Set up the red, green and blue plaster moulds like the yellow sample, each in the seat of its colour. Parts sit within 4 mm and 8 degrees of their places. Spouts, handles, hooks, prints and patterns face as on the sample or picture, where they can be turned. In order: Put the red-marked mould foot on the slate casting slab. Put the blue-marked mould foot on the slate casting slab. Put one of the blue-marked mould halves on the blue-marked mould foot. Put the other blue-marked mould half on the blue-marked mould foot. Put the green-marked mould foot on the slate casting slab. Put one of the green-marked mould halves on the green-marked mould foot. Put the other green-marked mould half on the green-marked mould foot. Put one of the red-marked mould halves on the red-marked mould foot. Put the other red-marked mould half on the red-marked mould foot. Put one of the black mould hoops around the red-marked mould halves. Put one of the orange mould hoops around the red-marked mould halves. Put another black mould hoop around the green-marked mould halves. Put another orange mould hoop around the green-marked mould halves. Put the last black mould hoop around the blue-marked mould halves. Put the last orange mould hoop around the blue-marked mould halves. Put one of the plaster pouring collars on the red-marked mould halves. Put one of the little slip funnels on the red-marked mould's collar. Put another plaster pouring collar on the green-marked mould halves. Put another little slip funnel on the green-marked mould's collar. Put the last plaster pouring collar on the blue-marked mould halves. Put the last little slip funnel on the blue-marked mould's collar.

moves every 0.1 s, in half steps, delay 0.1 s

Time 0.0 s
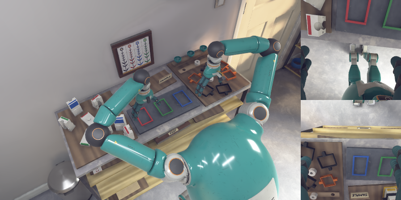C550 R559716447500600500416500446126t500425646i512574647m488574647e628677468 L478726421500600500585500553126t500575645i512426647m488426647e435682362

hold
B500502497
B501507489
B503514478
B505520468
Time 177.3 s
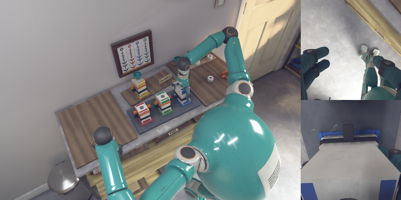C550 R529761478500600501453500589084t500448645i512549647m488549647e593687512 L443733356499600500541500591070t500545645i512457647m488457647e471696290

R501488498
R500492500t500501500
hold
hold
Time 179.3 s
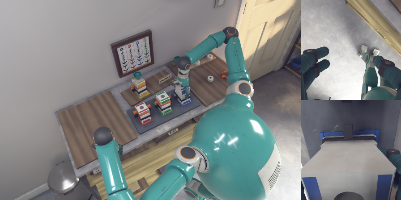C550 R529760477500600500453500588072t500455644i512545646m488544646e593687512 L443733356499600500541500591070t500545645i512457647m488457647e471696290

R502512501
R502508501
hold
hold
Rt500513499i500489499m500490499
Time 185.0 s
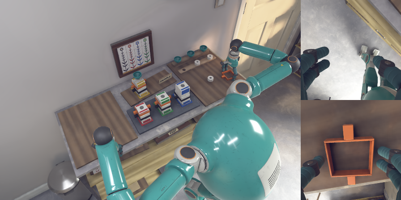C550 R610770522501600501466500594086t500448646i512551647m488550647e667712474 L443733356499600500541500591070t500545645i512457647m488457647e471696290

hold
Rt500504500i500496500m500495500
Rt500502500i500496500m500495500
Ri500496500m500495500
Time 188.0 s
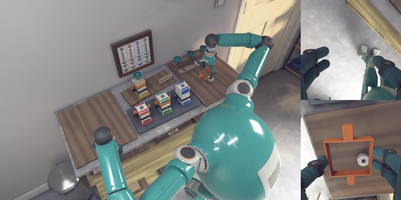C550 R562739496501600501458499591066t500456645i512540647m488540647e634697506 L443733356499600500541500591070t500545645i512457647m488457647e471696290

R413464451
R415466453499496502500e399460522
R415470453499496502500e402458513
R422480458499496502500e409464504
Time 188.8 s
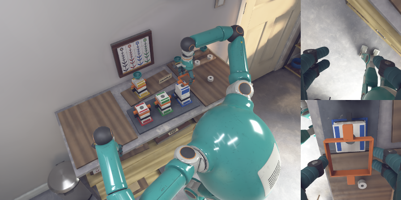C550 R532731479501600501454499589066t500456645i512540647m488540647e599684511 L443733356499600500541500591070t500545645i512457647m488457647e471696290

R482530490
R493530495
R498524499
R500514500
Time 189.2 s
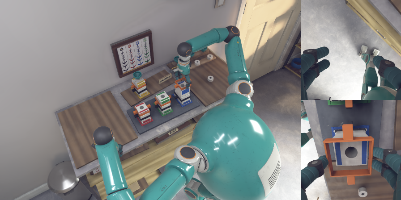C550 R529737477500600501454499589066t500456645i512540647m488540647e594686512 L443733356499600500541500591070t500545645i512457647m488457647e471696290

hold
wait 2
R499502504501500498500
R498506506503500497500
R499508504
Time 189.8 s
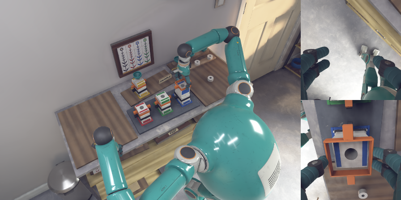C550 R529738477500600501454499589066t500456645i512540647m488540647e594686512 L443733356499600500541500591070t500545645i512457647m488457647e471696290

R500508500
R501506498
R500508500
R500510500
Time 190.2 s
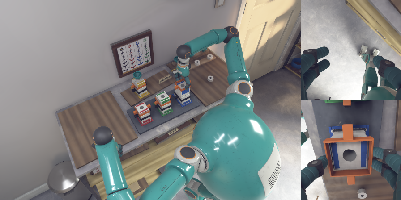C550 R529740478501600502454499589066t500456645i512540647m488540647e593686512 L443733356499600500541500591070t500545645i512457647m488457647e471696290

R500514500
R500520500
R501528503
R501532503
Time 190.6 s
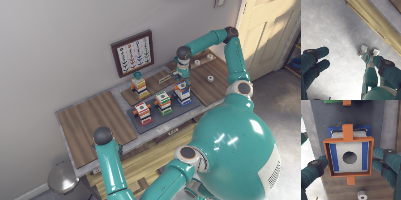C550 R529742478501600502454498589066t500456645i512540647m488540647e593687512 L443733356499600500541500591070t500545645i512457647m488457647e471696290

R502534501e499506502
R500536500e499504502
R501536503
R501534503
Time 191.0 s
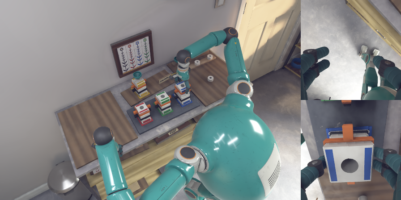C550 R529748478501600502454499589066t500456645i512540647m488540647e593688513 L443733356499600500541500591070t500545645i512457647m488457647e471696290

R502530501
R502526501
R501522503
hold
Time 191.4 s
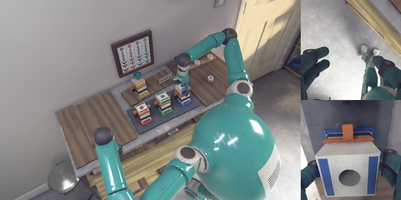C550 R529753478501600502454499589066t500456645i512540647m488540646e592690514 L443733356499600500541500591070t500545645i512457647m488457647e471696290

hold
R501508503
R501500503
R502500501
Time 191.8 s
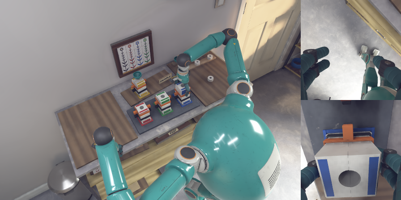C550 R529753478501600502454499589066t500456645i512540647m488540647e592690514 L443733356499600500541500591070t500545645i512457647m488457647e471696290

hold
R500500500
hold
Rt500520497i500484498m500484498
Rt500507500i500495500m500495500
Rt500499500i500501500m500501500
Rt500498500i500502500m500502500
Rt500497500i500503500m500503500
Rt500496500i500504500m500504500
Rt500493500i500508500m500508500
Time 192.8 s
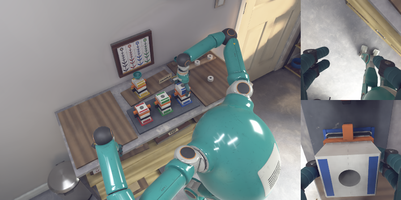C550 R529753478501600502454499589073t500453645i512543647m488543647e592690514 L443733356499600500541500591070t500545645i512457647m488457647e471696290

Rt500496500
hold
hold
R500496500
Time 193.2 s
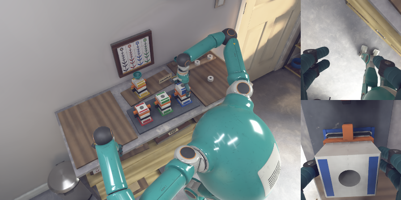C550 R529753478501600502454499589084t500448645i512549647m488549647e592690514 L443733356499600500541500591070t500545645i512457647m488457647e471696290

R500474500
R499450502
R499438502
R501440503
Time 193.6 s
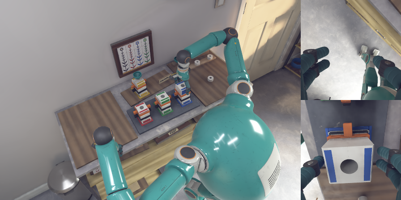C550 R529746478501600502454499589084t500448645i512550647m488550647e593689513 L443733356499600500541500591070t500545645i512457647m488457647e471696290

R509450512500498500500
R516462522500496500500
R525474538500490500500
R534484554500482500500e553506499
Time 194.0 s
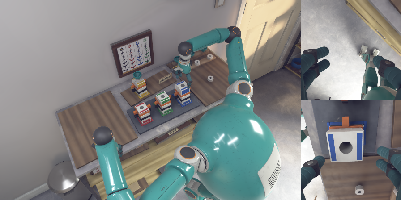C550 R531736481501600502452498587084t500448645i512550647m488550647e596686512 L443733356499600500541500591070t500545645i512457647m488457647e471696290

R544494568500474500500
R551502579500470500500
R555512585500468500500
R558516588500468500500
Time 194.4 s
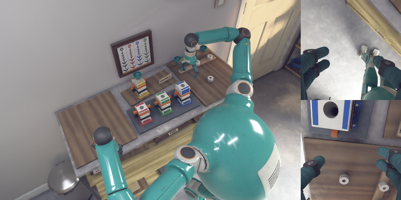C550 R541735497500600502436499576084t500448645i512550647m488550647e610690512 L443733356499600500541500591070t500545645i512457647m488457647e471696290

R558520588500466500500
R556522587500466500500
R556522589501466498500
R556522587501466498500
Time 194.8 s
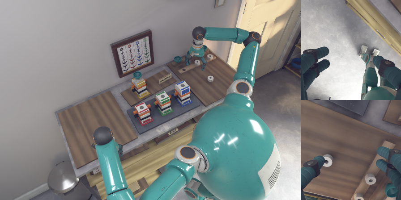C550 R553739516500600501419499559084t500448645i512550647m488550647e625695510 L443733356499600500541500591070t500545645i512457647m488457647e471696290

R556524587500466500500
R556524587502466501500
R556522587502466501500
R557522586500466500500
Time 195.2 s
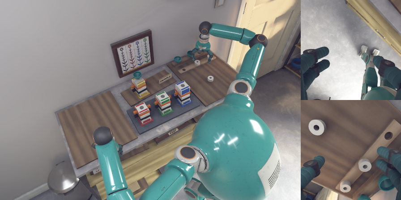C550 R565744535499600501407499537084t500448645i512550647m488550647e633698507 L443733356499600500541500591070t500545645i512457647m488457647e471696290

R557526586501466498500
R557528586501466498500
R553530584500466500500
R551534579500468500500
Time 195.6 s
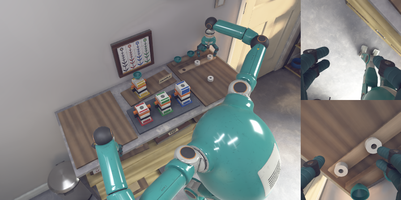C550 R579751555499600499400499510084t500448645i512550647m488550647e634700506 L443733356499600500541500591070t500545645i512457647m488457647e471696290

R542536568503474499500
R535538552503482499500
R522538533
R511534517500496500500
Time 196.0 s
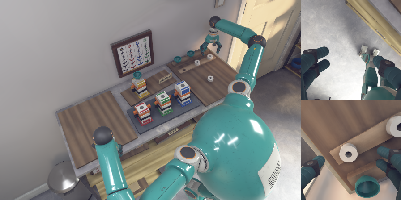C550 R586758567500600500400500496084t500448645i512550647m488550647e632701508 L443733356499600500541500591070t500545645i512457647m488457647e471696290

R502520507
hold
hold
hold
R501514498502502501500t500511500i500492500m500492500
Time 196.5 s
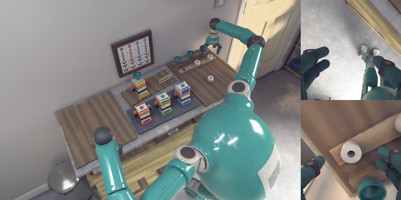C550 R586762568500600500400500495084t500448645i512550647m488550647e631702509 L443733356499600500541500591070t500545645i512457647m488457647e471696290

R501526498t500515500i500488500m500488500
R501528498t500513500i500488500m500488500
R500522500501500498500t500506500i500490500m500490500
R500512500t500504500i500495500m500495500
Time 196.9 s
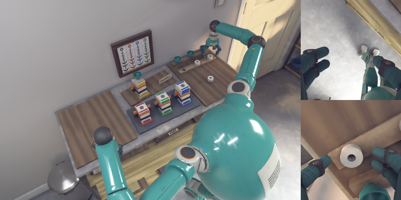C550 R587766568500600500400500496060t500462645i512539647m488539647e632702508 L443733356499600500541500591070t500545645i512457647m488457647e471696290

Rt500502500i500498500m500498500
R500500500t500510499i500493499m500493499
Rt500503500i500497500m500497500
Rt500502500i500497500m500497500
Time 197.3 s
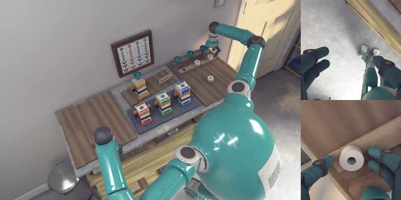C550 R586767568500600501400500496052t500465645i512535647m488535647e632702509 L443733356499600500541500591070t500545645i512457647m488457647e471696290

Rt500504500i500495500m500495500
hold
Ri500495500m500495500
Rt500504500i500495500m500495500
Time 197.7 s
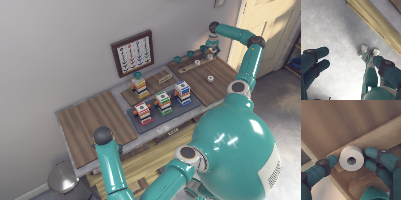C550 R586767568500600501400500496042t500471645i512529647m488529646e632702509 L443733356499600500541500591070t500545645i512457647m488457647e471696290

Rt500504500i500495500m500495500
Rt500504500i500495500m500495500
Rt500504500i500495500m500495500
Rt500502500i500499500m500498500
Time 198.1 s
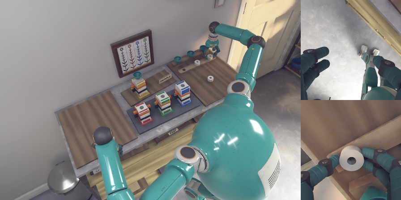C550 R586767568500600501400500496033t500474645i512524647m488524647e632702509 L443733356499600500541500591070t500545645i512457647m488457647e471696290

Rt500508497i500495498m500495498
Rt500514496i500491497m500491497
Rt500515495i500489497m500489497
Ri500488497m500488497
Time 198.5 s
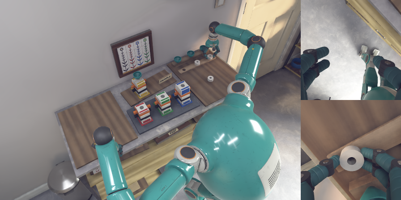C550 R587767568500600501400500496030t500476645i512523646m488523646e632702509 L443733356499600500541500591070t500545645i512457647m488457647e471696290

Rt500514495
R500496500
R500488500
R497476497
R484464486
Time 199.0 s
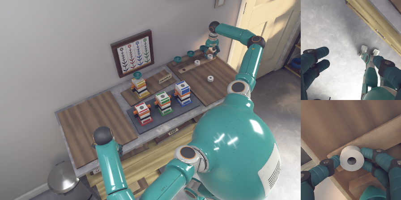C550 R587766568500600501400500496029t500476645i512523646m488523646e632702508 L443733356499600500541500591070t500545645i512457647m488457647e471696290

R470458470
R450458449
R434462433
R427468424
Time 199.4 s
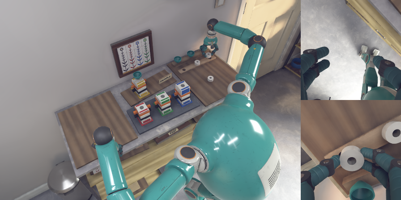C550 R580758561500600501400500496029t500476645i512523646m488523646e632701508 L443733356499600500541500591070t500545645i512457647m488457647e471696290

R423474422499500502500
R422478420
R422480420
R422480420
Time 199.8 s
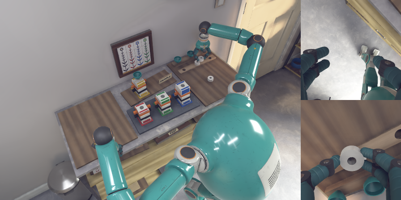C550 R562751543500600501400500496029t500476645i512523646m488523646e628700510 L443733356499600500541500591070t500545645i512457647m488457647e471696290

R421482422e454494518
R421482422e445488517
R422482420
R422482420
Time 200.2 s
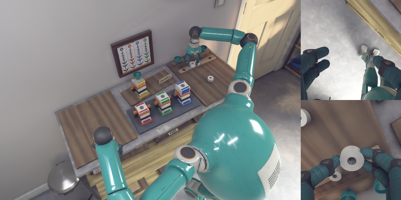C550 R548748528500600501400500496029t500476645i512523646m488523646e620699512 L443733356499600500541500591070t500545645i512457647m488457647e471696290

R424482421
R422482420
R422482420e416484505
R422482420
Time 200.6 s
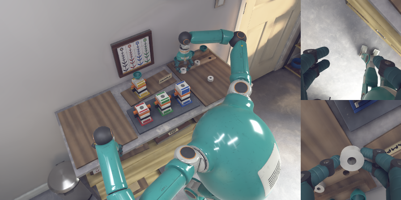C550 R531744510500600501400500496029t500476645i512523646m488523646e604697516 L443733356499600500541500591070t500545645i512457647m488457647e471696290

R424482421
R424482421
R422480420e404480479
R422482420e405482473
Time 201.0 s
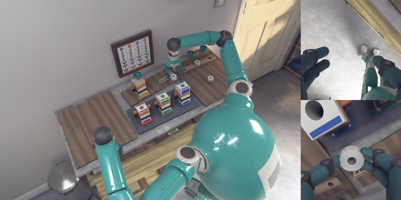C550 R513739491500600501400500496029t500476645i512523646m488523646e579692513 L443733356499600500541500591070t500545645i512457647m488457647e471696290

R422482420e408482466
R424482421e406486459
R423482422e411484452
R422484420e413484444
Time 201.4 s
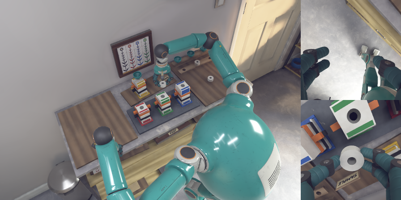C550 R498736476500600501400500496029t500476645i512523646m488523646e564690507 L443733356499600500541500591070t500545645i512457647m488457647e471696290

R422488420e414490438
R425494423e421496436
R428500426e426496432
R438512436
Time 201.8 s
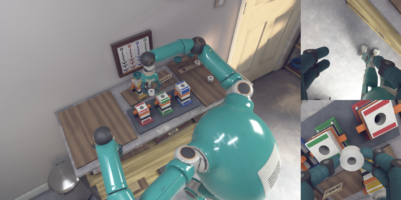C550 R481733459500600501400500496029t500476645i512523646m488523646e545687494 L443733356499600500541500591070t500545645i512457647m488457647e471696290

R449522446
R464532462
R480538478
R492534493
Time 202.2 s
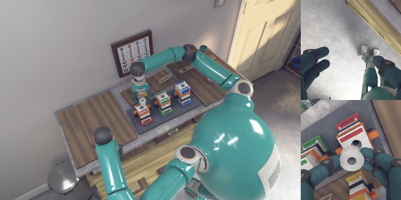C550 R470738447500600501400500496029t500476645i512523646m488523646e534690483 L443733356499600500541500591070t500545645i512457647m488457647e471696290

R498526499
R500514500
hold
R500500500500498500500
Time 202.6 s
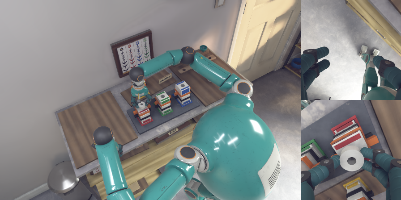C550 R469743446500600501400500496029t500476645i512523646m488523646e533693483 L443733356499600500541500591070t500545645i512457647m488457647e471696290

hold
hold
R497502501
R493504502
